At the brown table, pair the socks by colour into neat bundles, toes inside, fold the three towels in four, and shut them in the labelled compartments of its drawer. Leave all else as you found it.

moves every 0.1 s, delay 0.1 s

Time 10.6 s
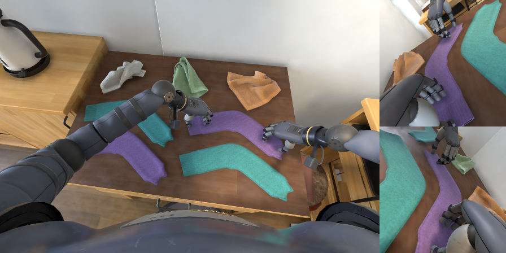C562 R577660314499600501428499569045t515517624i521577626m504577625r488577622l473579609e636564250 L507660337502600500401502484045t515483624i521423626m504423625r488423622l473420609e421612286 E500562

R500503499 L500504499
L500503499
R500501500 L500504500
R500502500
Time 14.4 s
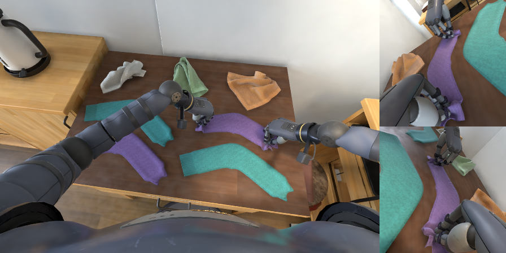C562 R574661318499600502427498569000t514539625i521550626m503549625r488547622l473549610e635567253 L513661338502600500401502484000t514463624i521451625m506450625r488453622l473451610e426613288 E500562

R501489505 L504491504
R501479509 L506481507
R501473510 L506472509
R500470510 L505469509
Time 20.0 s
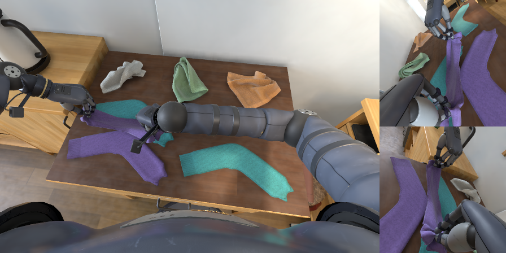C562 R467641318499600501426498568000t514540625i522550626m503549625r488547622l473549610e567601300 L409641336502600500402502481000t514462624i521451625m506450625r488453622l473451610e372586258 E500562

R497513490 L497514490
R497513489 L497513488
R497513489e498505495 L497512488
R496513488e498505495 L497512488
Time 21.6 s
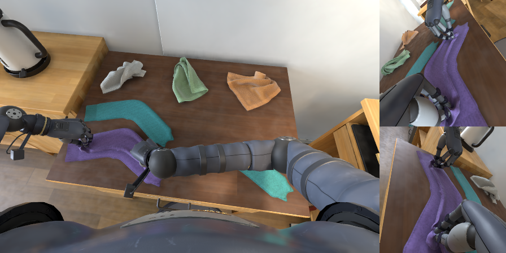C562 R461660297499600502426498568000t514540625i522550626m503549625r488547622l473549610e561614288 L402660315502600501402502481000t514462624i521451625m506450625r488453622l473451610e367582243 E500562

hold
L500501500
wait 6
R501498502 L501498502
R502495504 L501494505
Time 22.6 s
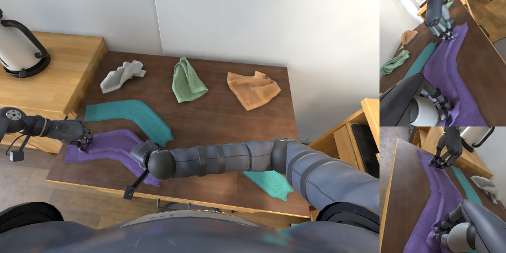C562 R461660297499600502426498568000t514540625i522550626m503549625r488547622l473549610e560614287 L402660315502600500402502481000t514462624i521452625m506450625r488453622l473451610e367581242 E500562

R503491507e503494508 L502490508
R503487510 L503487509
R503485511 L503485510
R503485510 L503485510
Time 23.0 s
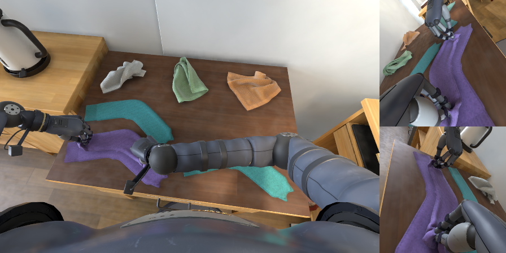C562 R462655300499600501426498568000t514540625i522550626m503549626r488547622l473549610e562611291 L404655318502600500402502481000t514462624i521452625m506450625r488453622l473451610e367581244 E500562

R503485511 L504485510
R504486510 L504486510
R504486511 L503486510
R503486510 L503486510
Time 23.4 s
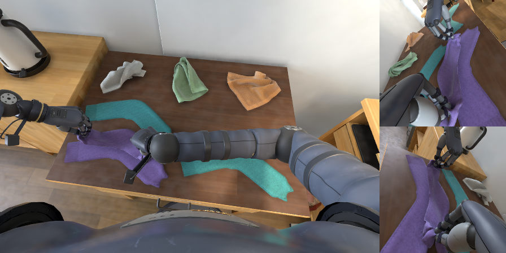C562 R463649305499600501426498568000t514540625i522550626m503549626r488547622l473549610e563608294 L405649323502600500402502481000t514462624i521452625m506450625r488453622l473451610e367581247 E500562

R502485507 L503485508
R501483505e501491509 L502483505
R501482502 L500482502
R501483501 L500483501
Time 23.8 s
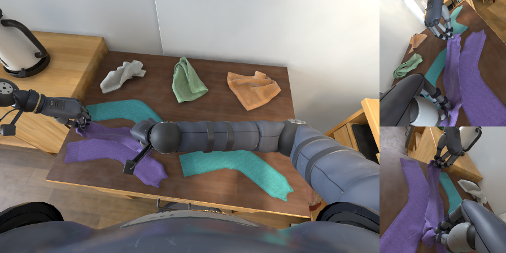C562 R464643308499600501426498568000t514540625i522550626m503549626r488547622l473549610e563606297 L406643326502600500402502481000t514462624i521452625m506450625r488453622l473451610e367580249 E500562

R501488500 L501488500
R502495499 L500494498
R504505497 L500504495
R504512495 L500513493
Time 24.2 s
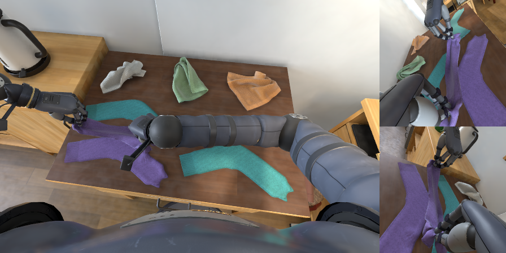C562 R465637308499600501426498568000t514541625i522550626m503549626r488547622l473549610e563604298 L406638326502600500402502481000t514462624i521452625m506450625r488453622l473451610e366577248 E500562

R501515493 L499516492
R499515492 L498515491
R497514491 L497514490
R496514489 L496513489
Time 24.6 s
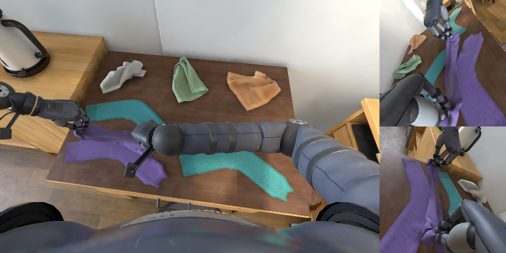C562 R465643305499600501426498568000t514541625i522550626m503549626r488547622l473549610e564607295 L405644322502600500402502481000t514462624i521452625m506450625r488453622l473451610e366578246 E500562

R496514489 L496513489e498495495
R497514489 L497514490e498496496
R497514489 L497514490
R497514490 L497514490
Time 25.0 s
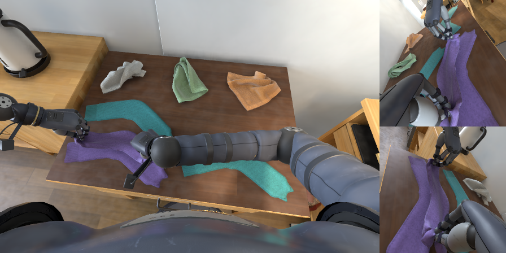C562 R464650300499600501426498568000t514541625i522550626m503549626r488547622l473549610e563610292 L404650318502600500402502481000t514462624i521452625m506450625r488453622l473451610e365576244 E500562

R497514490 L497514490
R498514490e499504495 L497514490
R498513491 L498513492
R498511493 L499511493
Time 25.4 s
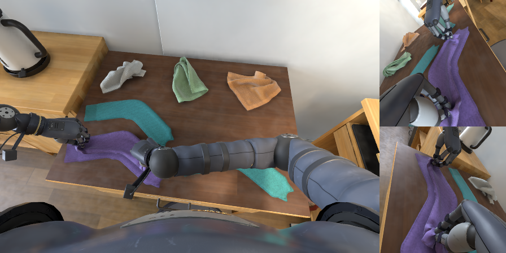C562 R462656296499600501426498568000t514541625i522550626m503549626r488547622l473549610e562613289 L402656313502600500402502481000t514462624i521452625m506450625r488453622l473451610e365576241 E500562

R498508495 L499509494
R499506496 L498506496
hold
R500502499
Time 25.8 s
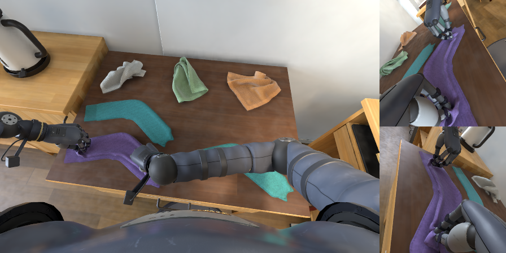C562 R462660293499600501426498568000t514540625i522550626m503549626r488547622l473549610e561614287 L402660311502600501402502481000t514462624i521452625m506450625r488453622l473451610e365577240 E500562

hold
hold
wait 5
R501501498m502491495 L498501499t506468484
R502501498t504524489i498488495m501498497r499506501l498505501 L497501499t504478490i499510495m499503497r499494501l498495501
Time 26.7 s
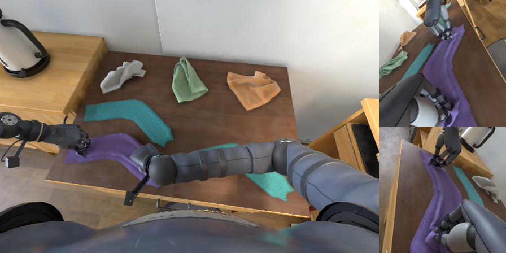C562 R461660293499600501426498568000t514541625i522550626m503549626r488547622l473549610e561615287 L402660310502600501402502481000t514462624i521452625m506449625r488453622l473451610e365577240 E500562

R503502498t502499498i500508501m501513500r499516501l497518501 L496501499t502500498i500489501m498489500r499484501l497481502
R503502498t501479500i500521500m500527501r499526501l499525500 L496501499t501519500i500477501m499477501r499475500l499474500
R503501498t501473501i500524499m501522500r500520499l501520499 L497500500t501524501i499473500m500481500r500477499l501478499
R503501498t500473500i499522498m501517499r502509498l501511499 L497500500t500521501i498477498m500483499r501486499l502489498
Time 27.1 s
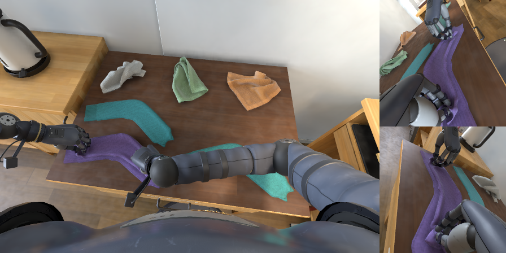C562 R462660292499600501426498568008t515538623i521558626m504563626r486563623l470565611e562615287 L400660310502600500402502481009t515464623i522442626m504439625r486437623l470434611e365577240 E500562

R503501498t500487500i499516498m501511499r501507499l501507499 L497500500t500511501i498484498m500486499r501494499l502494499
R503500498t500498500i499510498 L497500499t501506500i498490498m500495500l501497499
R503500498 L497500499t501504500i499495500m500501501
R503500498t500503500i500499501m500501500 L497500499t501497500i500497501m500499501r500501500l500501500
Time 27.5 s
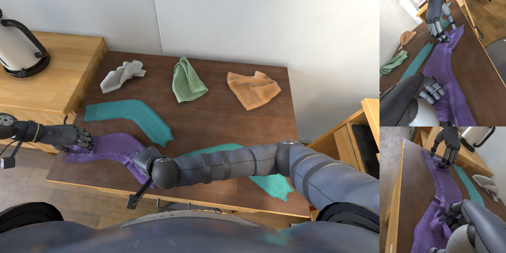C562 R464660291499600501426498568053t515513624i520582624m505581625r488576622l472579609e563615286 L399660310502600500402502481051t515485624i520418624m504420624r487423621l473421609e365576240 E500562

R502500498i501494502m500499500 L497500499t500489499i501504501m500499500
R502500497m499498500 L497500500t501482498i501510501m500501500
R503500497i500495500m499497500 L497500500t501477495i501513500m500505499
R503500498i500497500m500496500 L497500499t501485497r500501500l500501500
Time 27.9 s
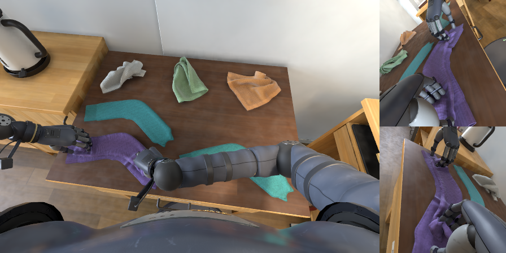C562 R465660290499600501426498568049t515516624i521579625m504581625r488578622l472579609e564615285 L397660310502600500402502481040t516476623i520420625m504420625r487424621l473422609e365576240 E500562

R503500498i500497500m500496501 L496500499t500495500m500504500r500504500l500504500
R503501497 L496500499t499503502m500503500r500505500l500505500
R503501497 L497500499t499505502r500505500l500505500
R503500498 L497500500t499505501r500504500
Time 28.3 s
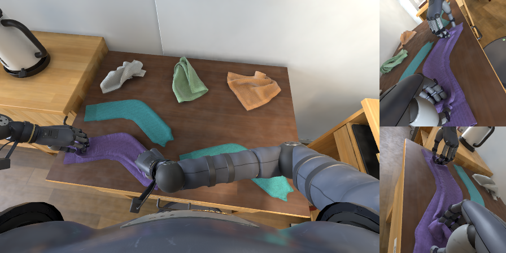C562 R466660289499600501426498568045t515516624i521576625m504577625r488578622l472579609e565616285 L396660309502600500402502481021t516463622i521429624m504426625r487428621l473426609e365575239 E500562

Lt500504501i500499500l500502500
Lt500504501
Li500499501m500500501
Ri500500501 Lt500503501i500499501
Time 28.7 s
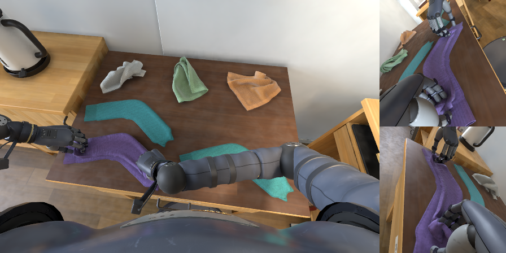C562 R467660289499600501426498568045t515516624i521576625m504577626r488578622l472579609e566616285 L395660309502600500402502481027t515469623i521428625m504427625r487431621l472429609e365575239 E500562

hold
Lt500513501i500496500m500497500r500491500l500492500
Rm500499499 Li500495500
Ri500501499 Li500496500m500497500
Li500499500
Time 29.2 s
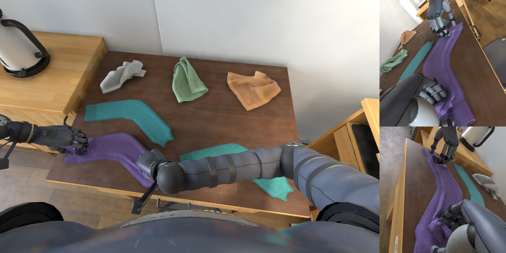C562 R467660289499600501426498568045t515516624i521576626m504577625r488578622l472579609e566616285 L395660309502600500402502481042t515481625i521424625m504424625r487423621l472422610e365575239 E500562

Rm500501500
R500501500
R500503500
R500504500
R500504500
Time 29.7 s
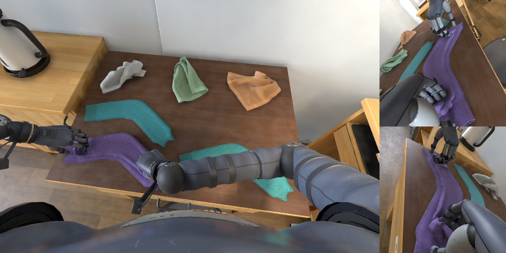C562 R466660289499600501426498568045t515516624i521577625m504577625r488578622l472579609e566616284 L395660309502600500402502481045t515483625i521423625m504423625r487422621l472421609e365575239 E500562

R501504500i500501501m500500501
hold
hold
L500500500
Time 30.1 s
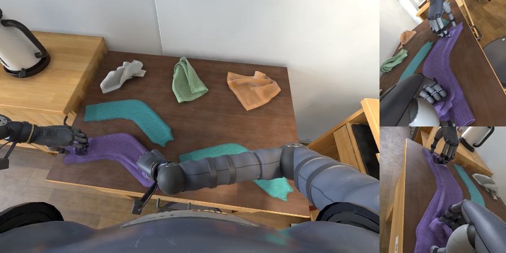C562 R466661289498600502426497568045t515516624i521576626m504576625r487577622l472579609e566616284 L395660309502600500402502481045t515483625i521423625m504423625r487422621l472421609e365575240 E500562

hold
Rm500501501
hold
R500504500t500505500i500495500m500495500r500495500l500495500
R499503501i500494500
R499503502i500494500m500495500r500495500l501495500
R499503502t500504500i500494500m500495500r500495500l501495500
R499503501t500504500i500494500m500495500r500495500l500495500
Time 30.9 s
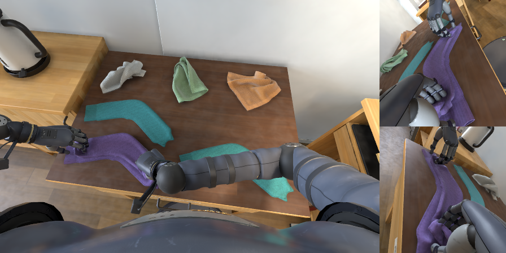C562 R466661289498600502426497568036t515521624i521572626m504572625r487573622l472574609e566616284 L395660309502600500402502481045t515483625i521423625m504423625r487422621l472421609e365575239 E500562

R499503501t500504500i500493500m500495500r500495500l500495500
R499504502t500504500i500493499m500495500r500495500l500495500
R499504502t500504500i500493499m500495500r500495500l500495500
R499503502t500504500i500493500m500495500r500495500l500495500
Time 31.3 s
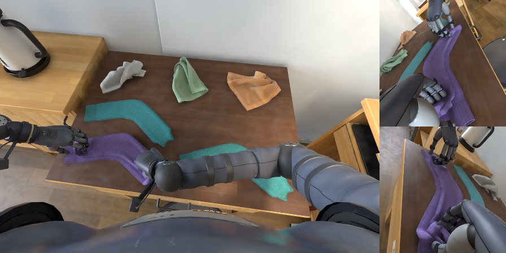C562 R465661290498600502426497568026t515525624i521566626m504566625r487566622l472568609e564616285 L395660309502600500402502481045t515483625i521423625m504423625r487422621l472421609e365575239 E500562

R499503502t500504500i500495500m500495500r500495500l500495500
R499503502t499505500i500494500m500495500r500495500l500495500
R499503501t499505500i500493500m500495500r500495500l500495500
R499503502t500505500i500494500m500495500r500495500l500495500
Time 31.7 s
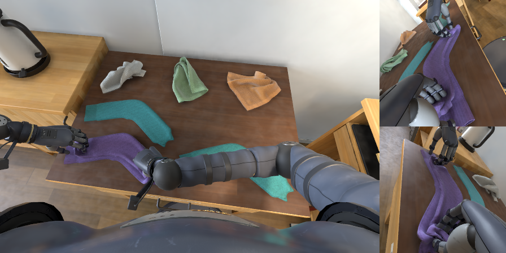C562 R464660291498600502426497568014t515530625i521559626m504559625r487559622l472561609e563616285 L395660309502600500402502481045t515483625i521423625m504423625r487422621l472421609e365575239 E500562

R499503502t500506500i500492499m500495500r500495500l500495500
R499503502t500506500i500492499m500494500r500494500l500495500
R499503502t500508499i500492498m500494499r500494500l500495500
R499503502t500504499i500498499m500494499r500494500l500494500
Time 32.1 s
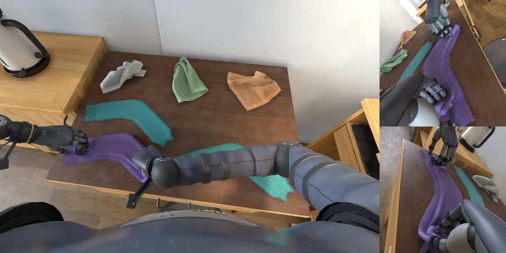C562 R463660292498600502426498568007t515532626i521553626m504554626r487553622l472555609e562616286 L395660309502600500402502481045t515483625i521423625m504423625r487422621l472421609e365575239 E500562

R498503502m500494499
Rt500511497i500496499m500498499
R500503501500500500500t502525492i499489496m501496497
R500503501t504536485i498483492m501493495
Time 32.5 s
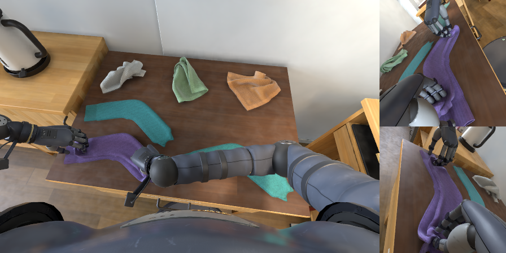C562 R462660293498600501426498568006t515530626i521551626m503551626r487547622l472549609e561615286 L395660309502600500402502481045t515483625i521423625m504423625r487422621l472421609e365575239 E500562

Rt504540482i498481491m501491495
hold
hold
Ri498480491m501490495
hold
